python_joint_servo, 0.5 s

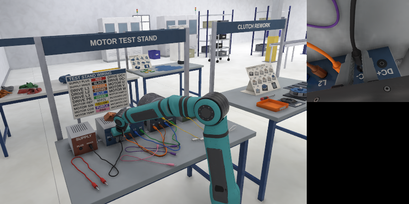R joints -24 4 107 -17 42 33, 738 253 54, 49 0 -87, -1 100 0, 16. Base. Camera -438 643 735, 82 -46 -33, -51 -86 -5
arm.servo_j([-0.418, 0.078, 1.865, -0.295, 0.740, 0.580])
arm.gripper.move(0.016)
base.move(0.000, 0.000, 0.000)

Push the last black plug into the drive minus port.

arm.servo_j([-0.408, 0.102, 1.839, -0.288, 0.742, 0.567])
arm.gripper.move(0.010)
